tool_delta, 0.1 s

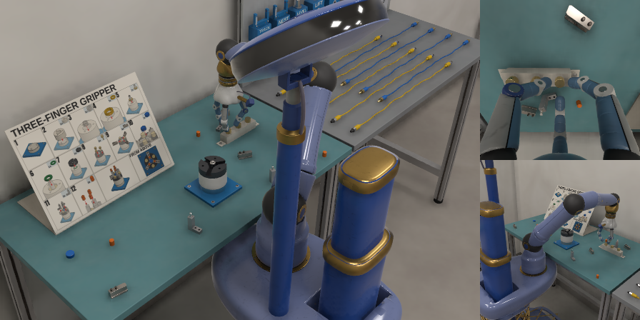R -27 1106 1640, 0 100 0, -96 0 -29, 31, tips 0 -24 147, 20 12 147, -21 12 146. Base. Camera 1170, 1 61 80, 100 -1 0

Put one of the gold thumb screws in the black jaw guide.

R500500514500500500501t500500500i500500500m500500500 B500500500
